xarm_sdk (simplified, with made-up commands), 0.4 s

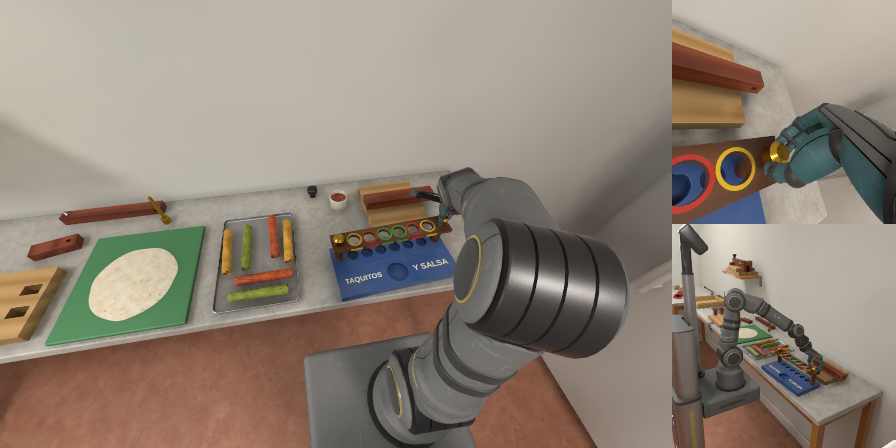R 414 -208 113, 0 1 -100, 67 -74 0, 20, tips 12 24 104, 17 57 105, 3 55 105. Base. Head -10 50. Camera 15 144 630, 63 -11 -77, -17 -99 0
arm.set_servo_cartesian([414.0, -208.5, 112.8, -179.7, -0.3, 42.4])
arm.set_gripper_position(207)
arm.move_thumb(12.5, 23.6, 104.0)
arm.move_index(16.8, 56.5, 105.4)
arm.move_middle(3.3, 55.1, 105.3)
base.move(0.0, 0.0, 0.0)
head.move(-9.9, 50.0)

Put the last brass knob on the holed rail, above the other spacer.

arm.set_servo_cartesian([414.5, -207.6, 112.6, -180.1, -0.2, -3.2])
arm.set_gripper_position(50)
arm.move_thumb(15.8, 35.7, 100.0)
arm.move_index(16.5, 43.6, 101.4)
arm.move_middle(3.3, 49.0, 103.3)
base.move(0.0, -0.1, 0.0)
head.move(-9.8, 50.0)
